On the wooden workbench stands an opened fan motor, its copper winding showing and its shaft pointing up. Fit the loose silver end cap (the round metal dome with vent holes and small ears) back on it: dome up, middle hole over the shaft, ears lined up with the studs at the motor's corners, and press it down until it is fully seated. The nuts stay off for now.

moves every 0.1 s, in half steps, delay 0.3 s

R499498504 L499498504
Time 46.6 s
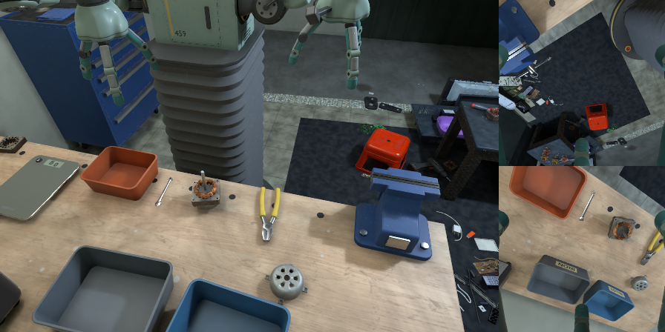C544 R425578402500600500596500472142t500418647i571541647m429541647e367540436 L536573405500600500404500528142t500582647i571459647m429459647e581519458

hold
L506500502499498502500
L515502498498494501500
L528508495497490503500
L541516493496488505500
L552526491495486509500e535560509
L558536487495482511500e541576509
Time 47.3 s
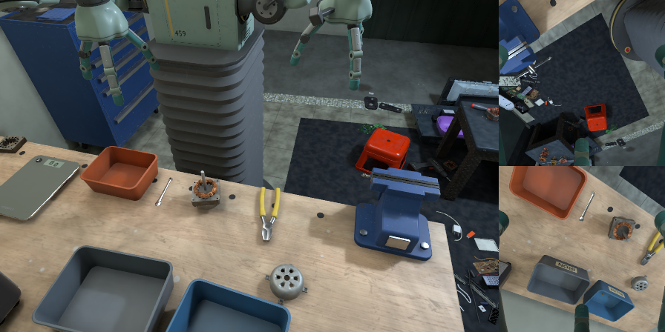C544 R425578402500600500596500472142t500418647i571541647m429541647e367540436 L538574404499600499403499525142t500582647i571459647m429459647e583521459

L561548483497480512500e541590503
L557562480499480512500e536596497
L550576476501482513500e532608490
L537586471501486513500e524616480
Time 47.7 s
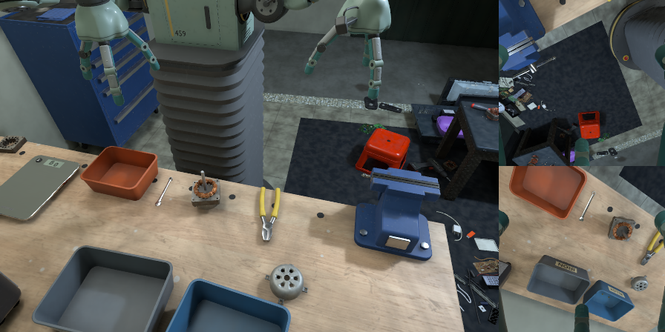C544 R425578402500600500596500472142t500418647i571541647m429541647e367540436 L547580401492600496402493516142t500582647i571459647m429459647e590533462

L520594464503488511500e514622464
L501598457504492509500e502622447
L480600451504496507500e489624435
L461596446505502504500e474616420
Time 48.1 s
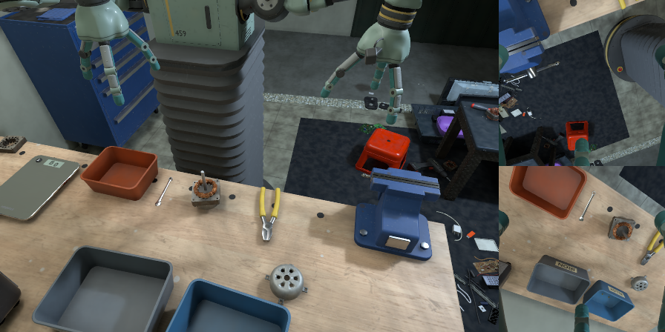C544 R425578402500600500596500472142t500418647i571541647m429541647e367540436 L554594396485599496401485507142t500582647i571459647m429459647e594551460

L442588441504506499500e459606408
L424574436503510497500e446586400
L413560433500514492500e435570395
L406542433499516489500e429548396
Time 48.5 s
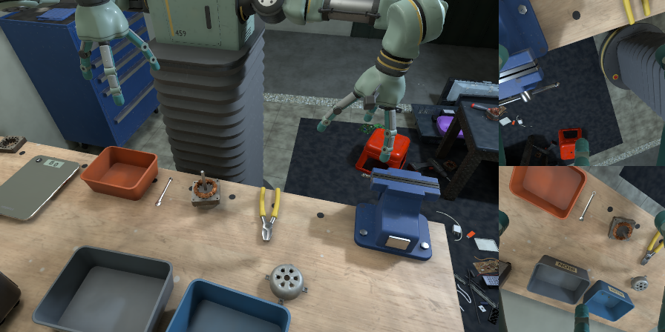C544 R425578402500600500596500472142t500418647i571541647m429541647e367540436 L550610387481598499402481505142t500582647i571459647m429459647e591570448

L406526435495516486500
L409514440494516486500
L415504446492516483500
L426496453492514483500
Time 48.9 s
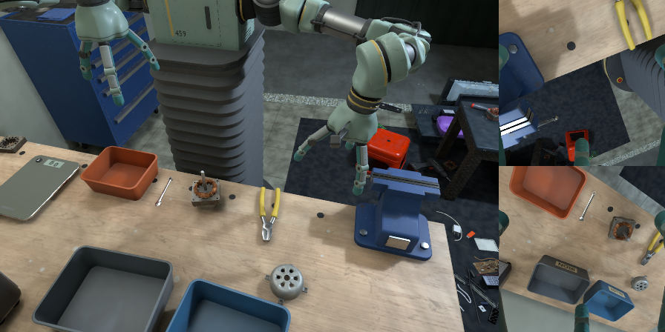C544 R425578402500600500596500472142t500418647i571541647m429541647e367540436 L535620375486599501402486514142t500582647i571459647m429459647e580580431

L436490462492512485500
L448486469491510487500
L460486479492508490500
L475490487
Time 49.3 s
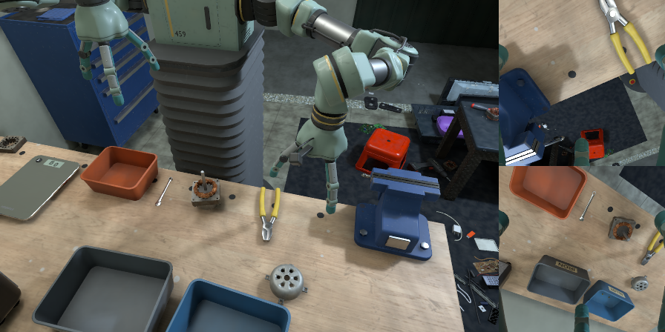C544 R425578402500600500596500472142t500418647i571541647m429541647e367540436 L522620366495600498403496522142t500582647i571459647m429459647e569580419

hold
L494496500
L497496503498500499500
hold
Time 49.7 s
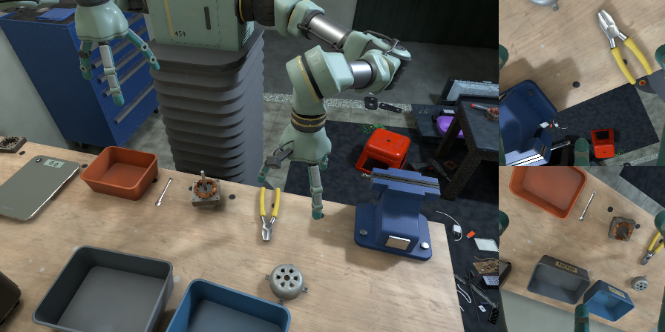C544 R425578402500600500596500472142t500418647i571541647m429541647e367540436 L517619362500600495403501526142t500582647i571459647m429459647e565579415

hold
hold
hold
hold
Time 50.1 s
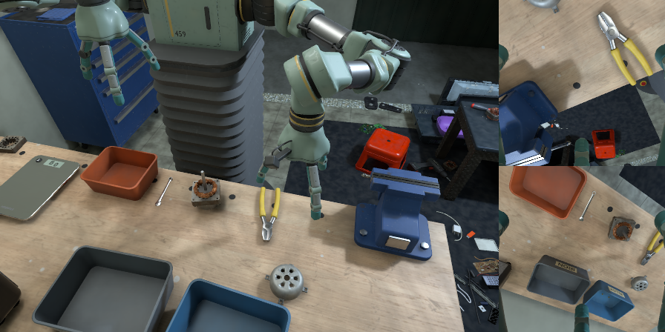C544 R425578402500600500596500472142t500418647i571541647m429541647e367540436 L517619362500600495403501526142t500582647i571459647m429459647e564579415

L498496506
L498494506
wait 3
L496504493t500498500i498501500m502501500e490494491
L494514478t500490500i491505500m509505500e483490485
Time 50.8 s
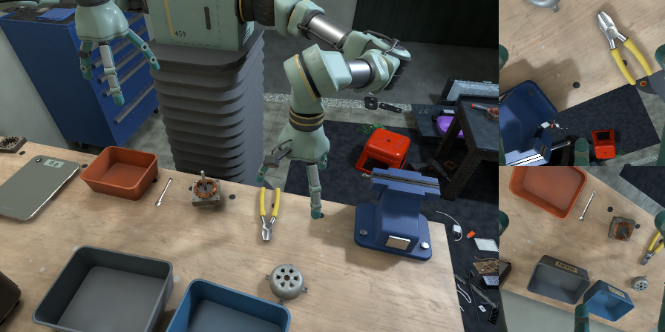C544 R425578402500600500596500472142t500418647i571541647m429541647e367540436 L517619363500600495403501526142t500582647i571459647m429459647e565579415

L488526459t500488500i490506500m510506500e473490478
L486534444t500490500i490506500m510506500e460498471
L484540436t500493500i491505500m509505500
L485542432t500494500i490505500m510506500
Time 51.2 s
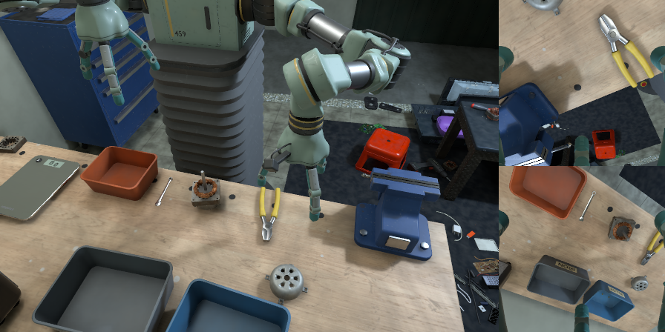C544 R425578402500600500596500472142t500418647i571541647m429541647e367540436 L517621359500600495403501526130t500573647i563464647m437464647e563578413

L485542432t500495500i490505500m510506500
L485542432t500494500i492505500m508505500
L485542432t500493500i497502500m504502500
L485542434t500492500i498502500m502501500
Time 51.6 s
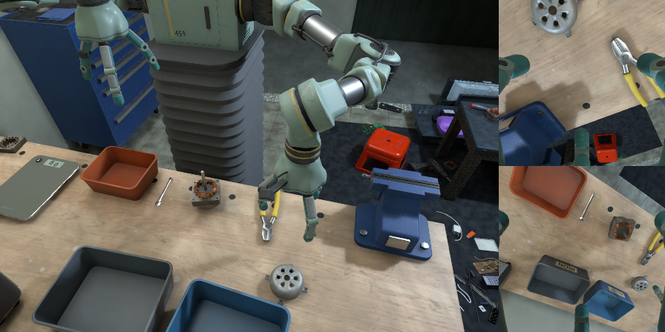C544 R425578402500600500596500472142t500418647i571541647m429541647e367540436 L514628348500600495403501525106t500564647i551470647m449471647e555579408

L485538440t500499500i494504500m506503500
L487532449t500487499i476514496m523514496
L490524460t500497500i500500499m499500500
L493516473i507496500m493496500
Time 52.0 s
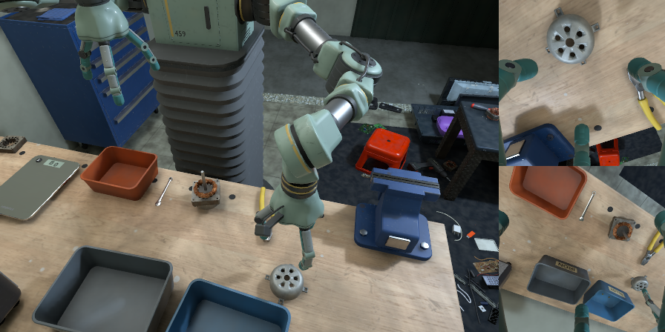C544 R425578402500600500596500472142t500418647i571541647m429541647e367540436 L512636336500600495403501526093t500556647i546473647m454473647e544581402

L495508486t500504500
hold
hold
hold
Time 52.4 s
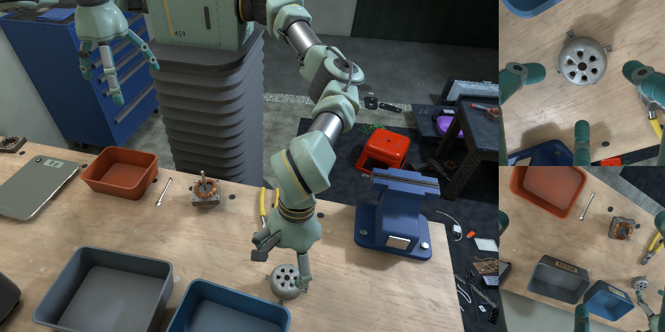C544 R425578402500600500596500472142t500418647i571541647m429541647e367540436 L511640330500600495403501526088t500553647i544474646m455475647e536582400

hold
L497506503
L497518503
L497534503
L497544503
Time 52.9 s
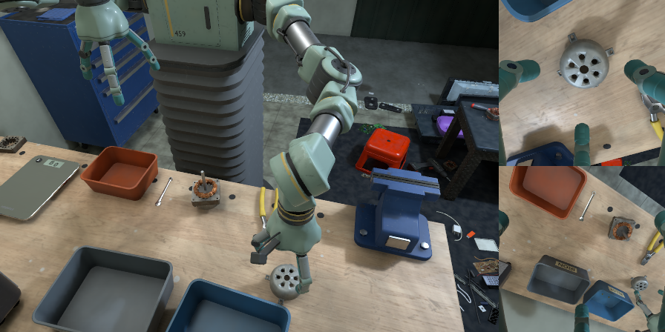C544 R425578402500600500596500472142t500418647i571541647m429541647e367540436 L511641330500600495403501526091t500554647i546474646m454474646e536582400

L495552503
L497554503
L497548503
L499542504
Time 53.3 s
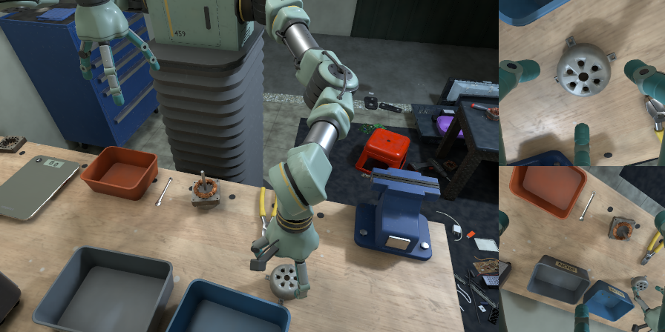C544 R425578402500600500596500472142t500418647i571541647m429541647e367540436 L510647329500600495403501526091t500554647i546474646m454474646e534586400

L499532504
L498522506
L498512506
hold
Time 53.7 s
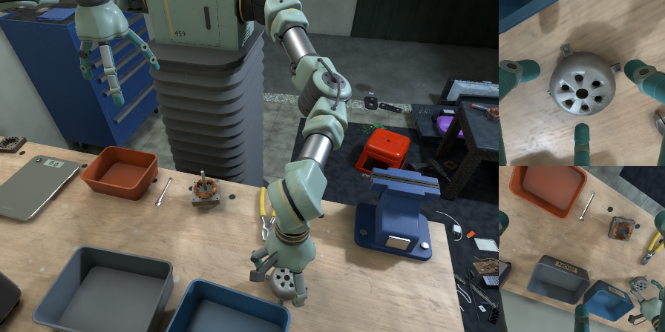C544 R425578402500600500596500472142t500418647i571541647m429541647e367540436 L510656329500600495403501526091t500554647i546474646m454474646e532590400

L499498504
hold
hold
hold
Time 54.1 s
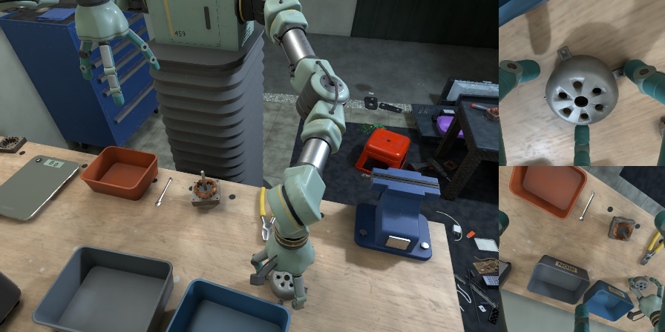C544 R425578402500600500596500472142t500418647i571541647m429541647e367540436 L510658329500600495403501526091t500554647i546474646m454474646e531591400

hold
hold
L498494506
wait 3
Lt500496500i496502500m504502500
Lt500495500m505502500
Lt500495500i495503500m505503500
Lt500495500i496503500m504503500
Lt500495500i496503500m504503500
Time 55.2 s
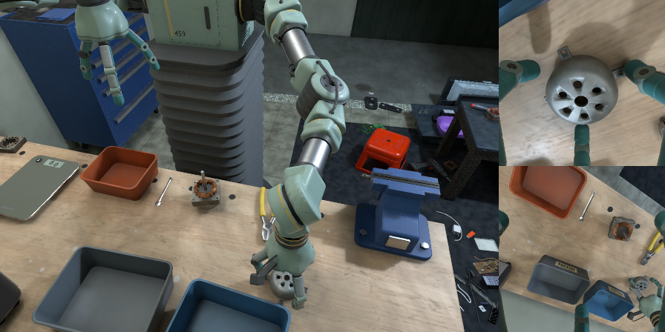C544 R425578402500600500596500472142t500418647i571541647m429541647e367540436 L510657329500600495403501526087t500552647i544474646m456474646e532591400

Lt500495500i496502500m504502500
Lt500495500i495502500m504502500
Lt500495500i496502500m504502500
Lt500495500i496502500m504502500
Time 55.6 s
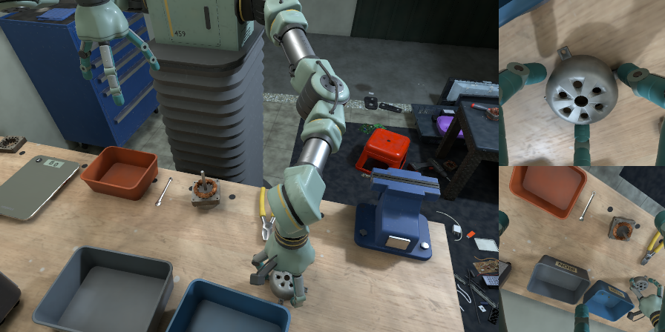C544 R425578402500600500596500472142t500418647i571541647m429541647e367540436 L510657329500600495403501526075t500545647i539478646m461478646e532591400

Lt500493499i492505499m508505499
Lt500478493i473516490m527515490
Lt500465485i458524477m542524477
L499492504t500461482i454527471m546526471
L498474506t500463483i455527472m545527472
L498450506
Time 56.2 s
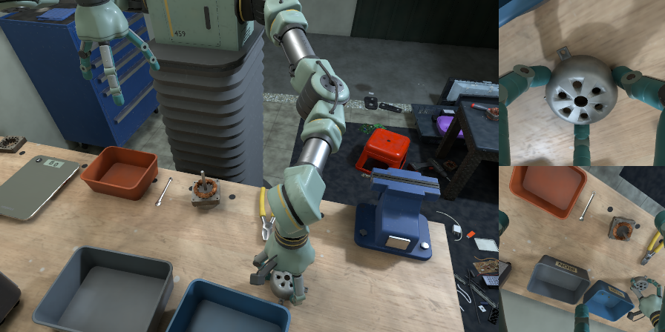C544 R425578402500600500596500472142t500418647i571541647m429541647e367540436 L510657329500600495403501526065t500540646i535480646m465480646e532591400

L499418504t500464484
L498392506
L493376511500504500500
L486376521500508500500
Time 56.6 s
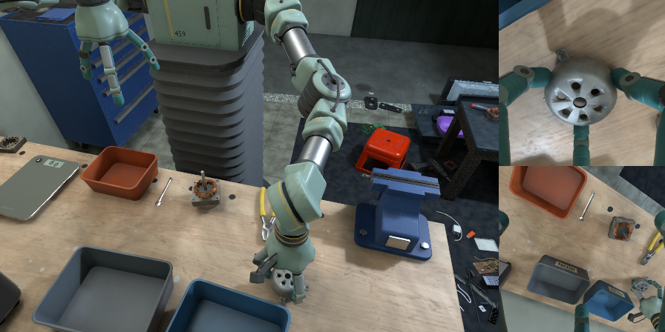C544 R425578402500600500596500472142t500418647i571541647m429541647e367540436 L510653329500600495403501526064t500538646i534479646m465479646e534587400

L468392543502512501500
L449414565502514499500
L433446585501516498500
L424472597500518500500
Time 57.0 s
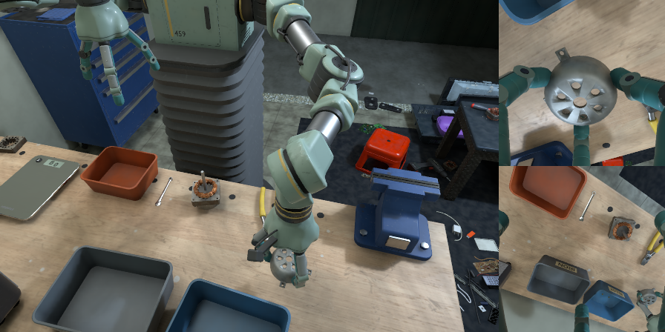C544 R425578402500600500596500472142t500418647i571541647m429541647e367540436 L509634331500600494404501528064t500538646i534479646m465479646e539577400

L420490603502518501500
L418496604502518501500
L418498604502518501500e494522500
L418500604502518501500
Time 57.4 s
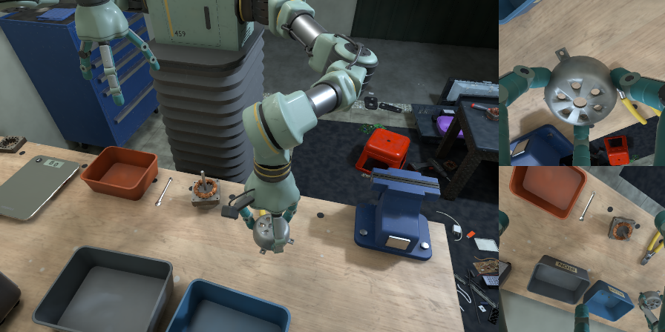C544 R425578402500600500596500472142t500418647i571541647m429541647e367540436 L498625344500600494407502537064t500538646i534479646m465479646e544575402

L418500604502518501500
L420500605500518500500
L418498604500518500500
L420500603502518501500
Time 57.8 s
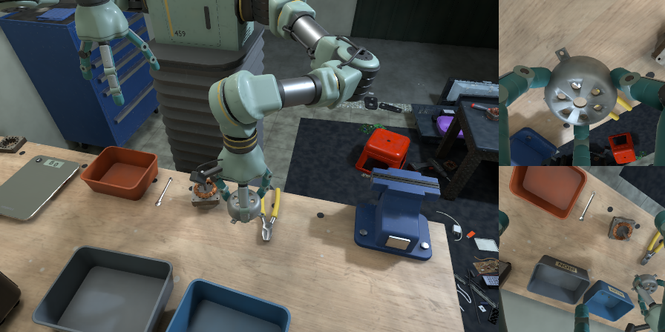C544 R425578402500600500596500472142t500418647i571541647m429541647e367540436 L485626361499600495411502546064t500538646i534479646m465479646e543578402

L427500594502516501500
L437500580502512501500e454518487
L452498563
L464498548
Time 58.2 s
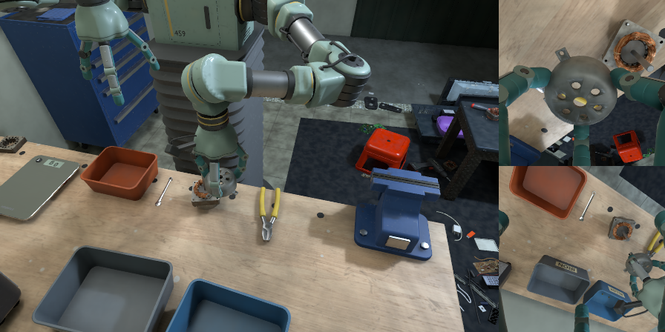C544 R425578402500600500596500472142t500418647i571541647m429541647e367540436 L471626378499600495417502555064t500538646i534479646m465479646e537580400

L478496529
hold
hold
hold
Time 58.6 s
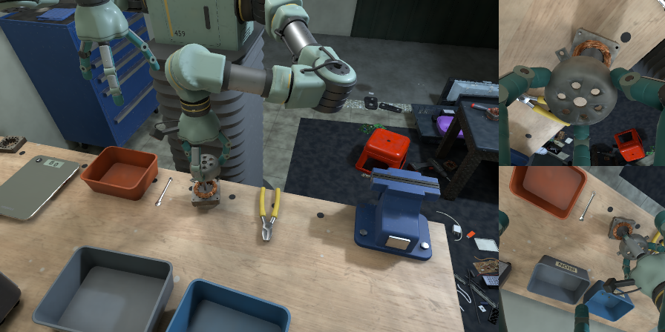C544 R425578402500600500596500472142t500418647i571541647m429541647e367540436 L463626388498600495419502559064t500538646i534479646m465479646e532582398

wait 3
L499500502
hold
Lm546526472
hold
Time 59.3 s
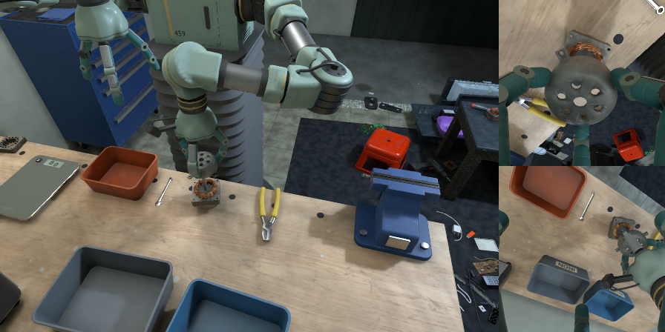C544 R425578402500600500596500472142t500418647i571541647m429541647e367540436 L462626389498600496419501559064t500538646i534479646m465479646e532582398

L499496502
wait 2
L497502503498502499500
L497508503
L495520503
L495528503500502500500
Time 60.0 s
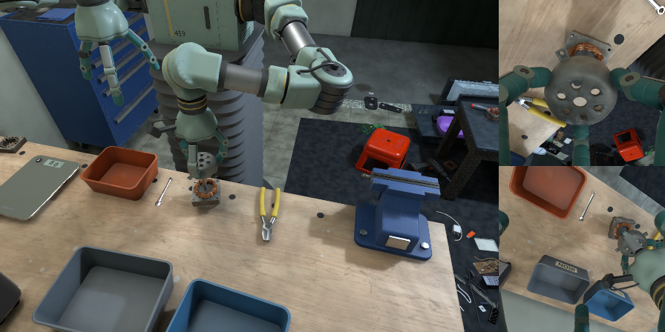C544 R425578402500600500596500472142t500418647i571541647m429541647e367540436 L462626388498600496419501559064t500538646i535479646m466479646e532582398

L497540503
L497546503
L499554504
L499556504e500526506
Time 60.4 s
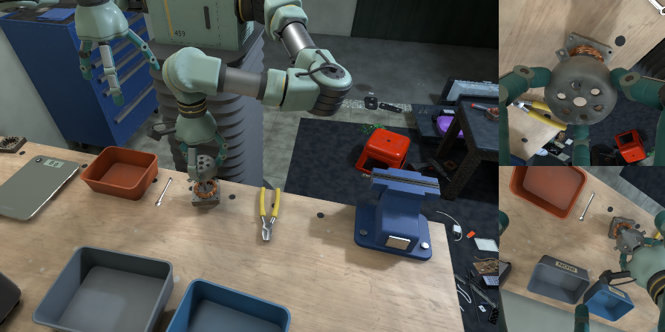C544 R425578402500600500596500472142t500418647i571541647m429541647e367540436 L462631388498600495420502560064t500538646i535479646m466479646e531585399

L499552504e501516504
L499542504
L499528504
L499516504500498500500
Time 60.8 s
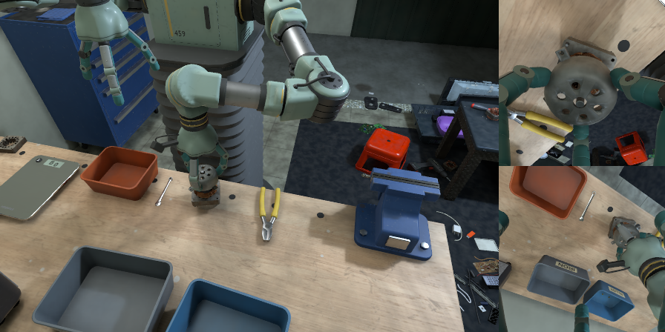C544 R425578402500600500596500472142t500418647i571541647m429541647e367540436 L462640389498600495420502560064t500538646i535479646m466479646e532589400

L499506502
L499500502498496499500
L500498500498498499500
L502498501500500500500
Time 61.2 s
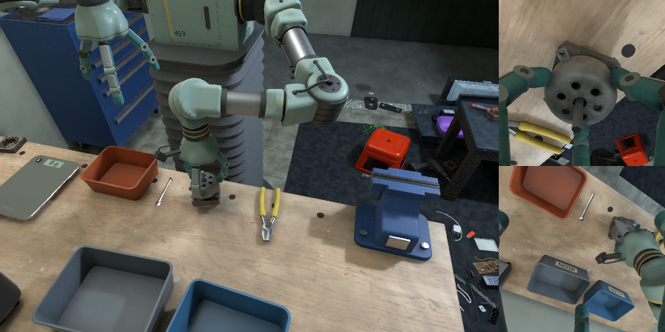C544 R425578402500600500596500472142t500418647i571541647m429541647e367540436 L462645389498600495420502560064t500538646i535479646m466479646e532591400

L502498501500504500500
L501498502500508500500
hold
L499498504
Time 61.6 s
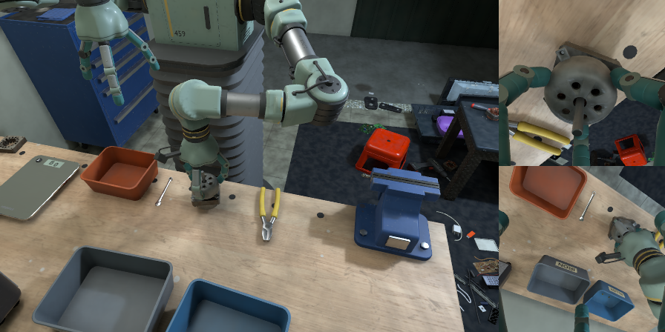C544 R425578402500600500596500472142t500418647i571541647m429541647e367540436 L462645388499600495419502559064t500538646i535479646m466479646e532591401

L497498503500498500500
L497500503500496500500
hold
L499498502
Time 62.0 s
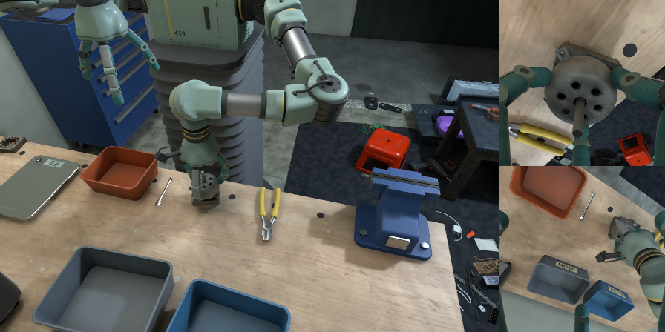C544 R425578402500600500596500472142t500418647i571541647m429541647e367540436 L462645389498600495421502562064t500538646i535479646m466479646e532591401

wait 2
L499502502t500464485i454526472m545527472
L499508502
L499516504
L499518502
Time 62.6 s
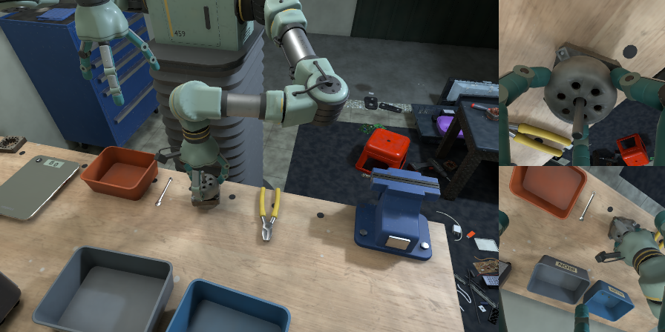C544 R425578402500600500596500472142t500418647i571541647m429541647e367540436 L462646388498600495420502560064t500538646i535479646m466479646e532591401

L501522502
L501526502
L501526502t500464484i456527473m545527473
hold
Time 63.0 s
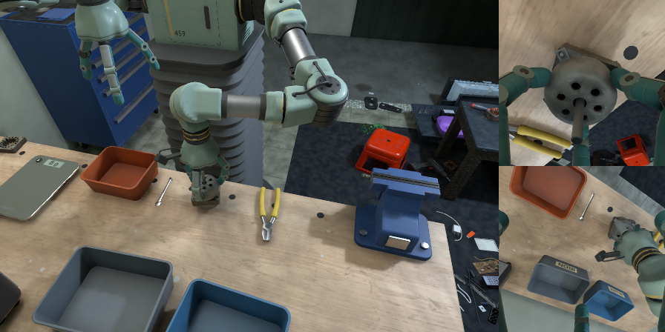C544 R425578402500600500596500472142t500418647i571541647m429541647e367540436 L462646388498600495420502560064t500538646i534479646m465479646e532592401

L499514502
L501506502
L501500502
L499496502
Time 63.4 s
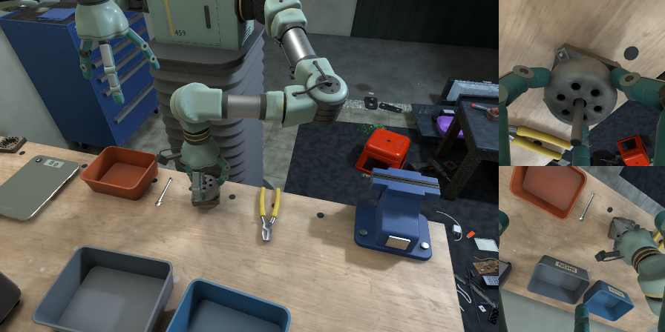C544 R425578403500600500596500472142t500418647i571541647m429541647e367540436 L462647389498600495420502560064t500538645i534479646m465479646e532592401

L499494502
hold
hold
hold
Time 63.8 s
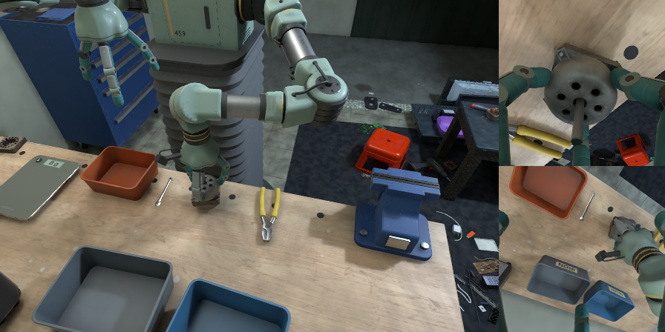C544 R425578402500600500596500472142t500418647i571541647m429541647e367540436 L462647388499600495420502560063t500538646i534479646m465479646e532591401

hold
Lt500480494i475515491m525515491
Lt500501500i499500500m501500500
Lt500501500i501499500m499499500
Lt500502500i502499500m498499500
Lt500502500i502499500m498499500
Lt500507500i506497500m494497500
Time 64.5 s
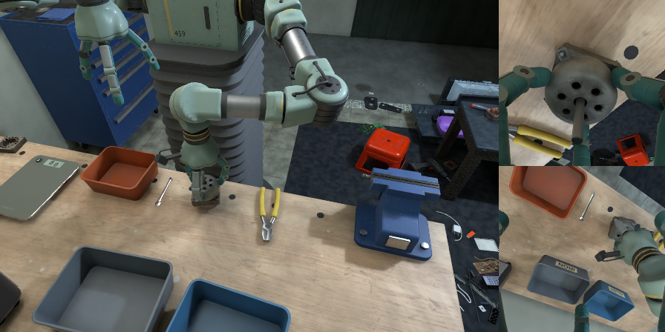C544 R425578402500600500596500472142t500418647i571541647m429541647e367540436 L462646388499600495420502560069t500541646i536478646m463478646e532591401

Lt500508500
hold
Li502500500
hold
L499490504
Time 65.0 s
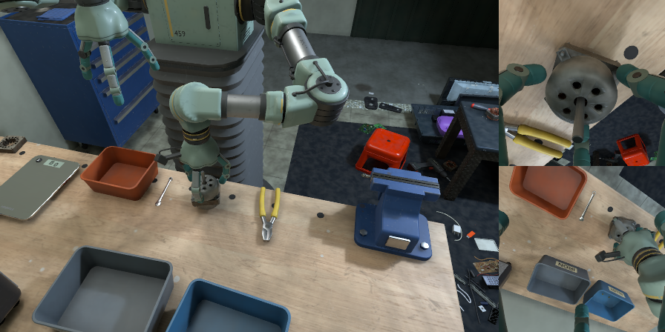C544 R425578402500600500596500472142t500418647i571541647m429541647e367540436 L462646388498600495420502560081t500548646i541475646m458476646e532591401

L499476504
L499454504
L499434502
L499412502
L499392502e494438486
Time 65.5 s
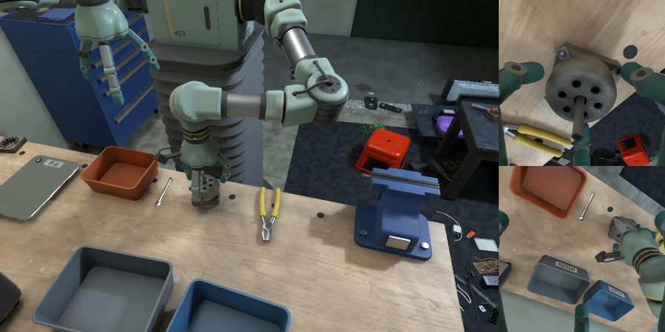C544 R425578402500600500596500472142t500418647i571541647m429541647e367540436 L462644388498600495420502560083t500550646i542476646m457475646e532589400

L499388504
L499400504
L499428504
L499460504
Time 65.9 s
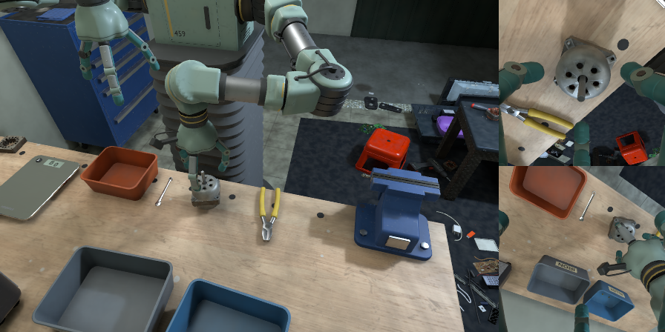C544 R425578402500600500596500472142t500418647i571541647m429541647e367540436 L462630388498600495420502560083t500550646i542476646m457475646e532579398

L499482504
hold
hold
hold
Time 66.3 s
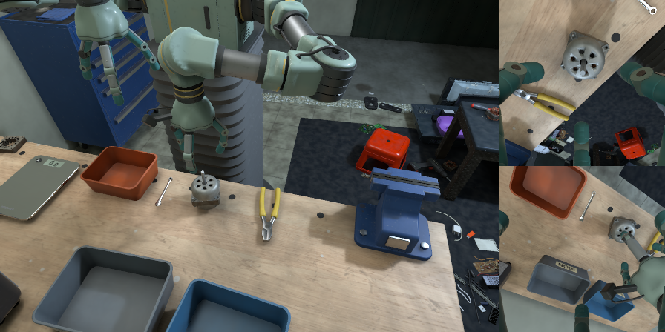C544 R425578402500600500596500472142t500418647i571541647m429541647e367540436 L462619389498600495420502560083t500550646i542476646m457475646e531573397

hold
hold
hold
hold
